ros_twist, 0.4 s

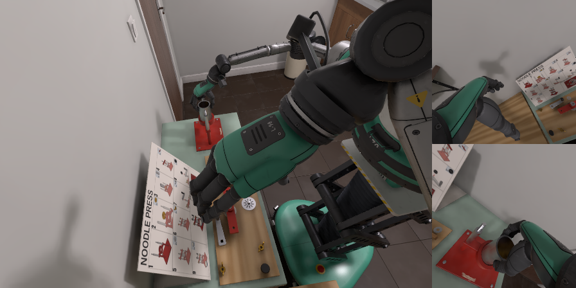R 530 -498 189, 0 -1 -100, 100 -4 0, 50, tips 15 13 124, 24 78 126, 6 79 126, -10 43 56, -22 42 51. L 512 155 562, 0 0 -100, -100 0 0, 96, tips 15 12 123, 21 -106 124, 4 -106 125, -13 -107 122, -28 -104 102. Base. Camera 553 306 837, -4 -66 -75, -98 17 -9

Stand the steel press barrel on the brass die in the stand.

right_twist: {linear: {x: -0.001, y: 0.000, z: -0.024}, angular: {x: 0.00, y: 0.00, z: 0.00}}
right_gripper: {position: 0.036}
right_thumb: {thumb_x: 0.000, thumb_y: 0.000, thumb_z: 0.000}
right_index: {index_x: 0.000, index_y: 0.000, index_z: 0.000}
right_middle: {middle_x: 0.000, middle_y: 0.000, middle_z: 0.000}
right_ring: {ring_x: 0.000, ring_y: 0.000, ring_z: 0.000}
right_little: {little_x: 0.000, little_y: 0.000, little_z: 0.000}
left_twist: {linear: {x: 0.000, y: 0.000, z: 0.000}, angular: {x: 0.00, y: 0.00, z: 0.00}}
left_gripper: {position: 0.096}
left_thumb: {thumb_x: 0.000, thumb_y: 0.000, thumb_z: 0.000}
left_index: {index_x: 0.000, index_y: 0.000, index_z: 0.000}
left_middle: {middle_x: 0.000, middle_y: 0.000, middle_z: 0.000}
left_ring: {ring_x: 0.000, ring_y: 0.000, ring_z: 0.000}
left_little: {little_x: 0.000, little_y: 0.000, little_z: 0.000}
cmd_vel: {linear: {x: 0.000, y: 0.000}, angular: {z: 0.000}}
